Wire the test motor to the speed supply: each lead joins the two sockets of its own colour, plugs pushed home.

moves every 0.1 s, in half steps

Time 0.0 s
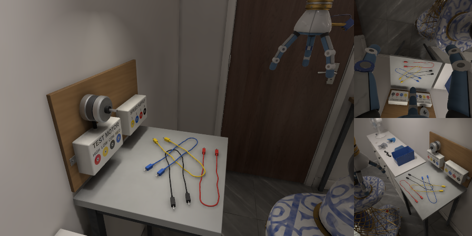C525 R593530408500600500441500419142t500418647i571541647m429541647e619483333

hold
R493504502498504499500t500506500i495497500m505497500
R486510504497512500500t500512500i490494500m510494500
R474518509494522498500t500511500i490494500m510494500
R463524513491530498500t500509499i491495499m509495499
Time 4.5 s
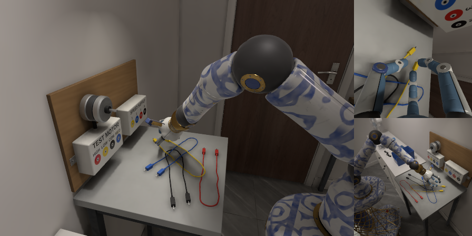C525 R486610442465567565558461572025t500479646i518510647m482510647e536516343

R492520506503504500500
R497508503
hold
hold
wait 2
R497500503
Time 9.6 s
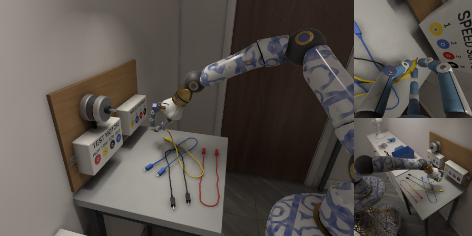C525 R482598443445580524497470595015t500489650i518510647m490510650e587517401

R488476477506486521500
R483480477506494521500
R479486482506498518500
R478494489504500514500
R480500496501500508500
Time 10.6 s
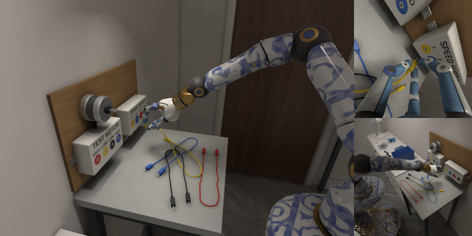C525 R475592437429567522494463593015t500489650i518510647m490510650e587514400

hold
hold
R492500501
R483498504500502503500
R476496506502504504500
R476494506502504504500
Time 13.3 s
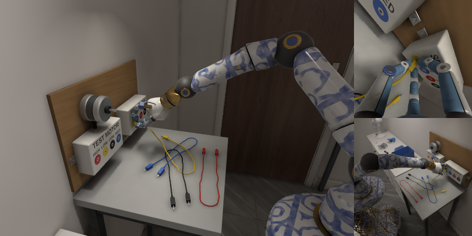C525 R464592441427564525498462592016t500488650i518510647m490510650e578518399

R502502501502500504500t500499500i501501500m499500500
R503504500503500508500t500498500i502501500m498500500
R506504500505498512500t500498499i503502500m498501499
R506504500505498515500t500494499i505503500m494502499
R507502501505498515500t500492497i508504500m493502497
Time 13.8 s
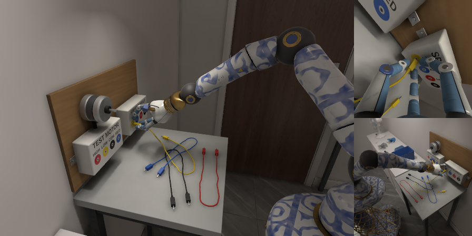C525 R464593441421556526501458591025t500482650i522513647m485511650e577515397

R506504500505498515500t500495498i505503500m495500498
R506504500505498515500t500499498i501501500m498499498
R506502500504498517500t500502499i498499500m500498499
R506504500502498515500i497498500
R507504501504500514500i496497500m501499499
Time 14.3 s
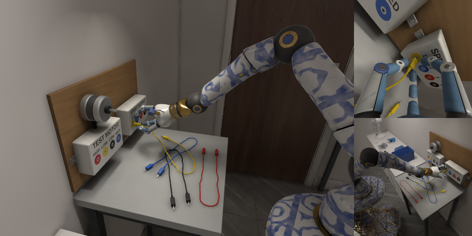C525 R466593441414544526504456590029t500480647i524514647m482510647e574514394

R506506500505500515500i496497500
R504504498505498515500i496497500
R503506500505498515500i496498500
R504504501504498517500i496498500
R504504498504498517500
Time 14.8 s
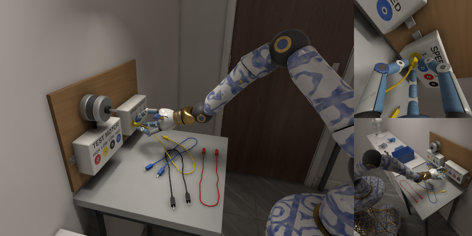C525 R466594440409531527510453588024t500480647i518510647m483510646e573516396

R506506500505498515500
R503506500505498515500
R503506500504498517500
R504504501504498517500
R504504501504498514500
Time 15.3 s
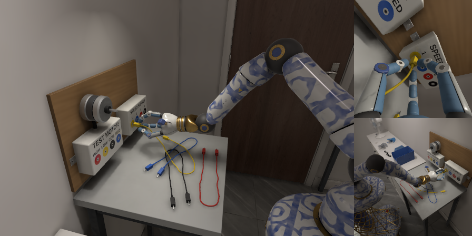C525 R468595440405517526515451586022t500480647i516509647m483510646e573522400

R503504500504498511500
R501504498502498510500
R501502498502500507500
R500502500502500504500
R500500500
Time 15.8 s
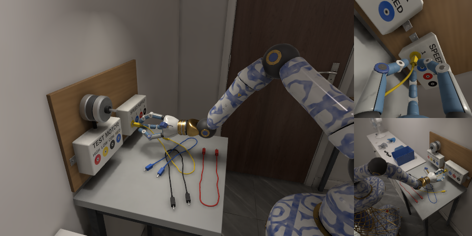C525 R468596440404509525518450585022t500480647i516509647m483510646e573526403

hold
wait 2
R501498498t500506500i495497500m504498501
R501496496499500502500
Rt500506500i495497500m504497500
R501498498t500506499i495497499m506497499
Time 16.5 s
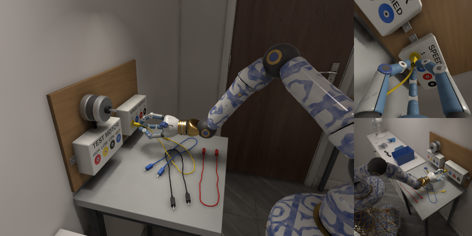C525 R468595440404508525518451585013t500486647i512507647m487508647e573526403

Rt500506500i495497500m506497500
Rt500506500i495497500m505497500
R497498500t500501500i496498500
R493494502t500503499i498499499m503498499
R487494502t500509495i491495494m511493494
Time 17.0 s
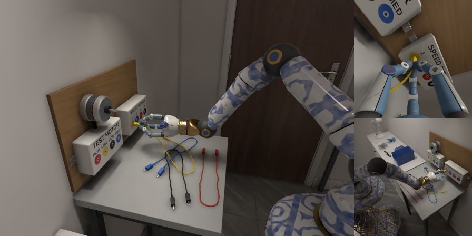C525 R468595440404508525518451585003t500490648i507504647m491506648e573525402

R482496503t500515492i484491489m518490488
R476500503t500518490i481489486m522487485
R472500505i481489487
R466500505
R462500507
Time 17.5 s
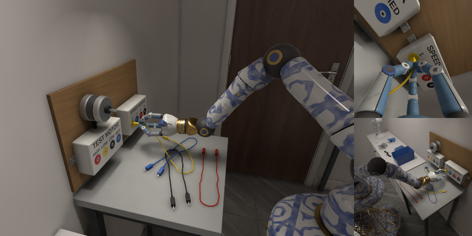C525 R466594440404509526518451585001t500492647i506504646m491505647e572526402

R461500508
R457502510
R455502509
R458502509t500517491i482490488m521489487
R468502507t500513494i487493492m516492491
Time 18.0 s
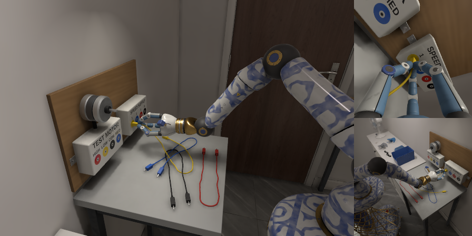C525 R466594440404509526518451585001t500492647i506504646m490505647e571526402

R478502504t500508497i493496496m511495495
R489502501
R498502499
R501500498
R504500498t500508496i492495496
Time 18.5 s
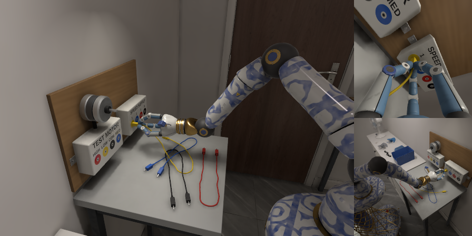C525 R466594440404509525518451585002t500492647i506504646m491506647e571525402

Rt500509495i491494495m512493493
Rt500510495i490493494m513492492
Ri489493493m514491492
Rt500511494i488492492m516491491
Rt500512493i487492491m517490490
